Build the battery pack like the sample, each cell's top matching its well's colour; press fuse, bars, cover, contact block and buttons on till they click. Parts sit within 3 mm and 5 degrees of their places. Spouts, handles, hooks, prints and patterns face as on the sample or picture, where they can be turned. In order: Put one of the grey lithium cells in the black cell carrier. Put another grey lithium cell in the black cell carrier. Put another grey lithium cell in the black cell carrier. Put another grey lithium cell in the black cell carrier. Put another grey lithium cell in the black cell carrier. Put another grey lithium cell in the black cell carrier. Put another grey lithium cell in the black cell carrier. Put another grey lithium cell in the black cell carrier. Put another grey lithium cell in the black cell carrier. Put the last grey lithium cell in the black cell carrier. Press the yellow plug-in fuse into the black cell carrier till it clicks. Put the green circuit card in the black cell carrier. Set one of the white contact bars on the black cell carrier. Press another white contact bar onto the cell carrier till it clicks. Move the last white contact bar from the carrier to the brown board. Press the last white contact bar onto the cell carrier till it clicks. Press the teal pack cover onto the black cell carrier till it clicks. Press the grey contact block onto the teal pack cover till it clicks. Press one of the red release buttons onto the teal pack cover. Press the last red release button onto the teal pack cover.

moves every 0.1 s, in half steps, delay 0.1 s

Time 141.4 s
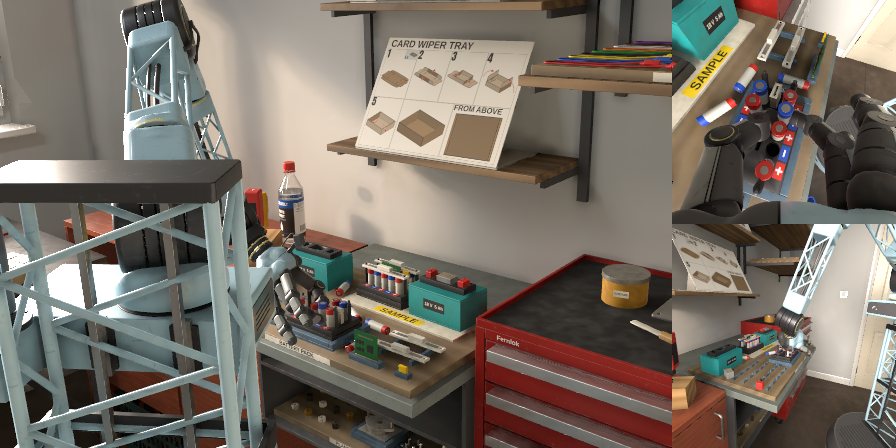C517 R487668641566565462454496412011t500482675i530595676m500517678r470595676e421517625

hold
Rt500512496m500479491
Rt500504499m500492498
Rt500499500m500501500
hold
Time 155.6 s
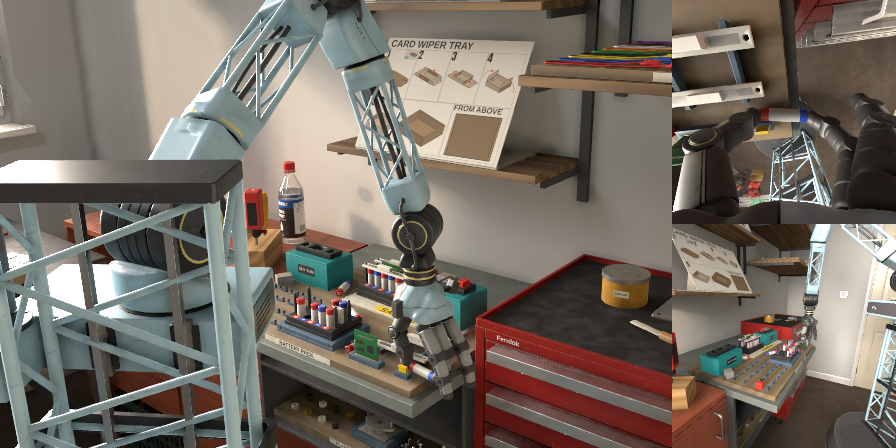C517 R537676590502600498560498420059t500458676i530594676m500540678r470595676e496497596

Rm500501500r500501500
Rt500499500
Rt500499500m500500499
Rt500497500m500502500
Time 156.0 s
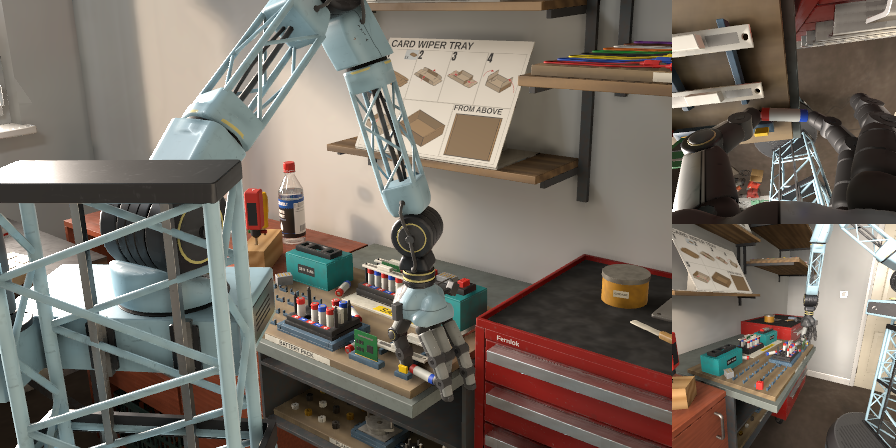C517 R537677590502600499560498420063t500456676i530594676m500542678r470596676e498498595

Rt500493500i500510495m500506500r500509495
Rt500493500i500517491m500506500r500517490
Rt500496500i500517491m500504500r500517490
Rt500501500i500522484m500499500r500522484
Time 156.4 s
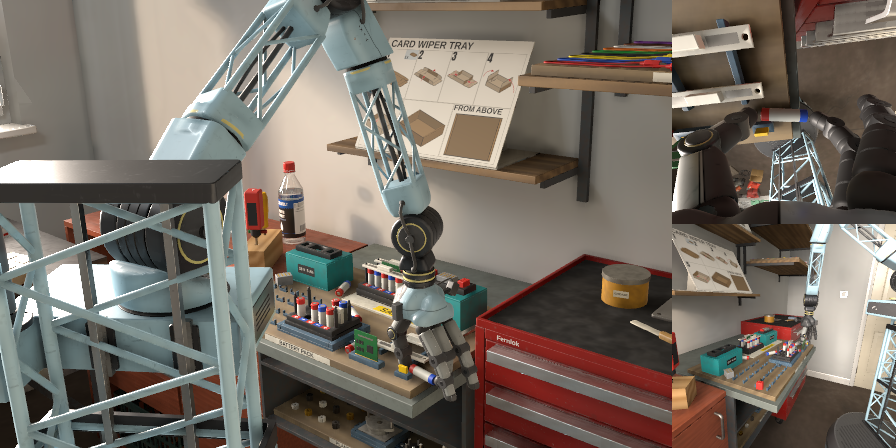C517 R537677590502600499560498420073t500450676i530606671m500547678r470607670e498498595

R500478500501502503500t500506500i500516488m500494500
R500448500501504503500t500509500m500491500
R501438498501514507500t500511500m500489500
R502448494501526513500t500512500m500488500
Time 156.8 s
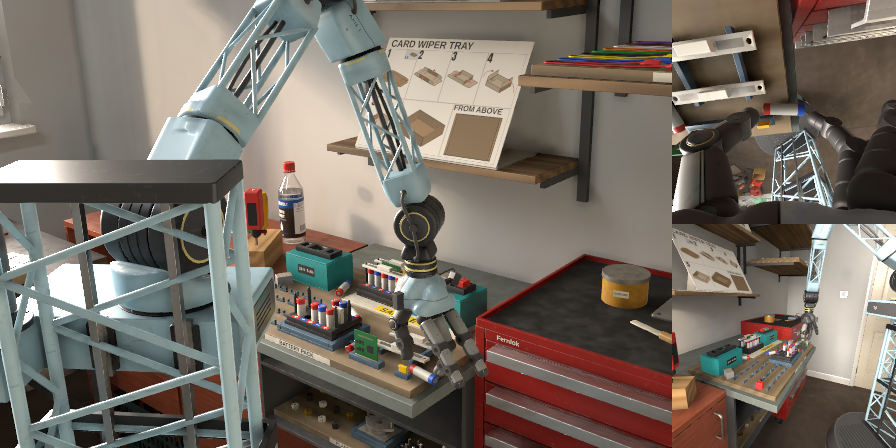C517 R537670590501600500558499419062t500456676i530624657m500542678r470624657e493495595

R509470495502540522500t500512500m500488500
R511486494504550528500t500512500m500488500
R510500491506556533500t500502499m500497499
R511508489506558533500t500507498i500497502m500490497r500497503
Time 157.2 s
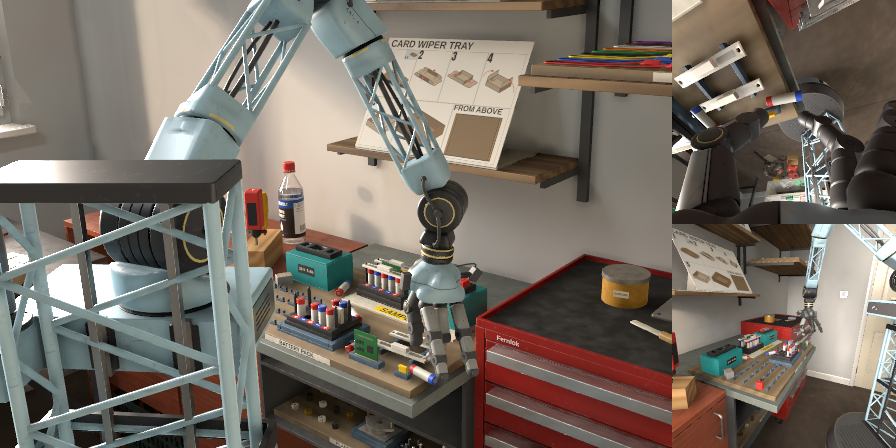C517 R538664589485599504529509405036t500469676i530625657m500528678r470625657e491494596

R509514489506558533500t500502500i500500499m500498500r500501500
R508514490506558533500t500504501i500501499m500497501
R509516489507558531500t500503501r500501499
R509518489507558531500t500503499i500500501m500494498r500499501
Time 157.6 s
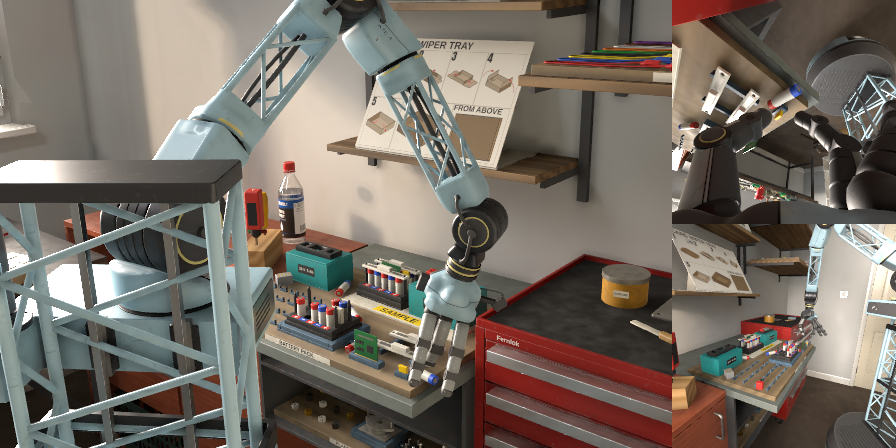C517 R540666588467592519483513402029t500471676i530625657m500524678r470625657e504502594

R509520489509558532500t500501500i500500501m500501500r500501499
R506520490508558533500t500501500m500501500
R506520490507556531500e563542467
R506518491507550526500
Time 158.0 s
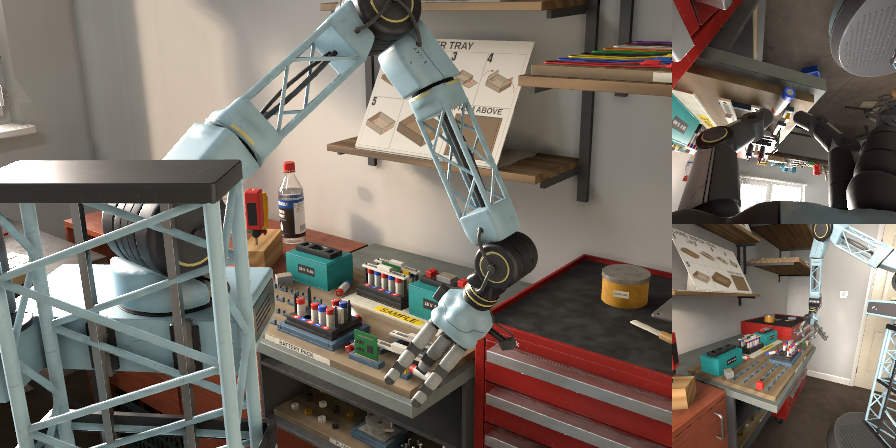C517 R541670586458582539441508420027t500473675i530624657m500524678r470624658e520510587

R503514493504540521500
R503510493504530517500
R502506494503518510500
hold
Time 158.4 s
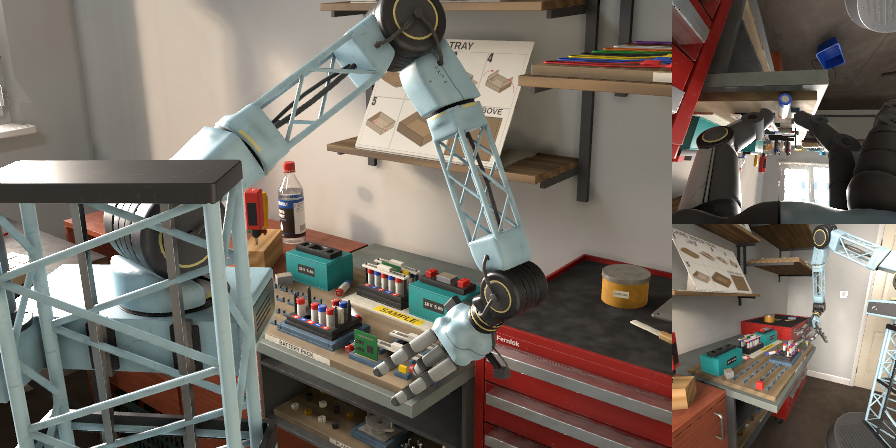C517 R542673584459575552421499439027t500474676i530624658m500524678r470623658e529517581

hold
R497500501
hold
hold
R499510497
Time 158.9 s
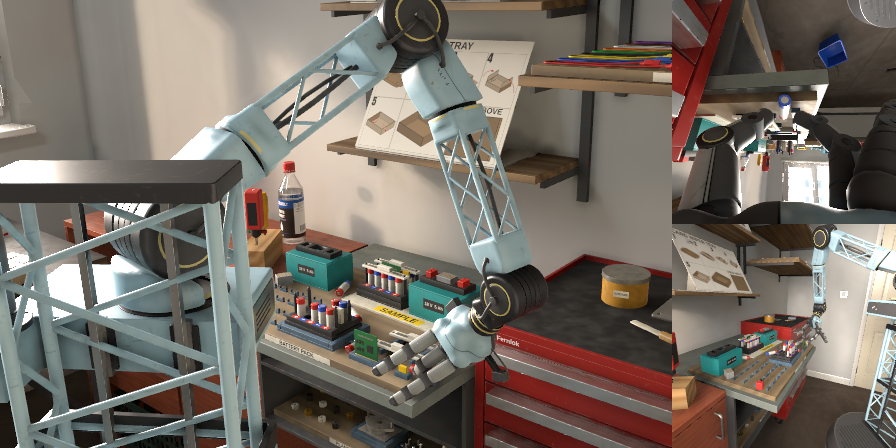C517 R542673585460575553420499440027t500474676i530624658m500524678r470623658e530517580

R499520497
R501526498
R501524498t500501500m500499500r500501499
R499516497t500504500m500496500
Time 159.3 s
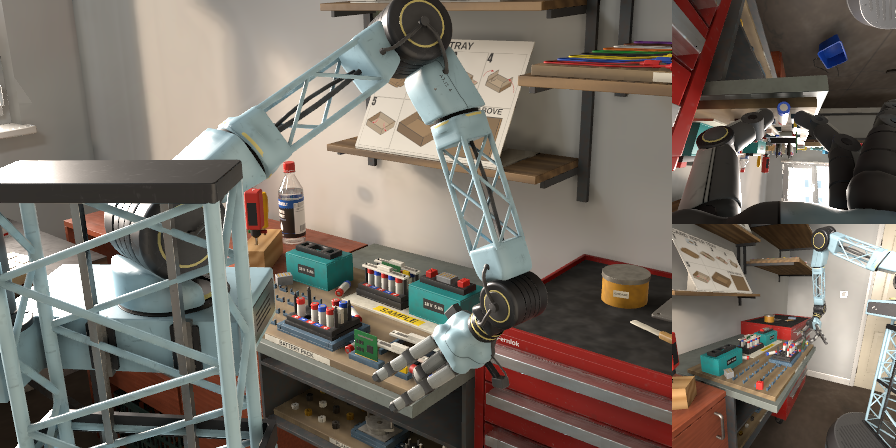C517 R542676584459574553420499440027t500474676i530624658m500524678r470623658e532520581

R498508499
Rt500504500m500496500
Rt500504500m500496500r500502498
Rt500504500m500496500
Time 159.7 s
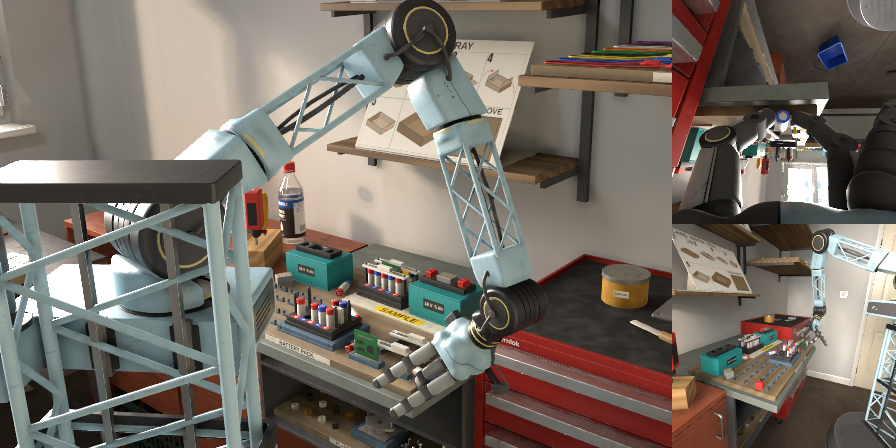C517 R542679584460574553420499440020t500477676i530624658m500520678r470623659e533522581

Rt500504500m500496500
Rt500501500m500499500
Rt500506498i500499501m500490496r500501499
R500494500t500512495i500495504m500480491r500497502
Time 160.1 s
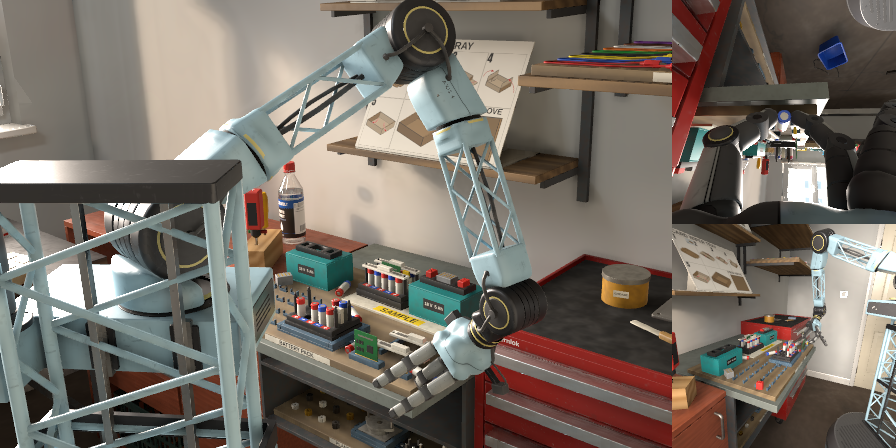C517 R542678584460575553420499440015t500480676i530624658m500518678r470622659e533522581

R499468502503498499500t500516493i500491507m500474488r500493505
R498436504503496497500i500491507m500476489r500492506
R493420512510486491500t500516493i500492506m500476489r500495504e462436493
R485422526519474484500i500492505r500498501
